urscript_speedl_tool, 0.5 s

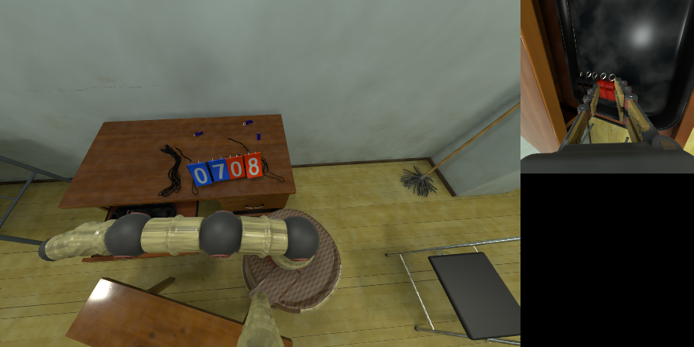R -704 897 210, -3 89 46, 9 46 -89, 31. Base. Camera 937, 1 86 51, 100 -1 0

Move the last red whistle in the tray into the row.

speedl(in_tool([0.046, 0.012, -0.078, -0.13, -0.02, -0.27]), a=5)
rq_move(175)
set_base([0.000, 0.000, 0.000])
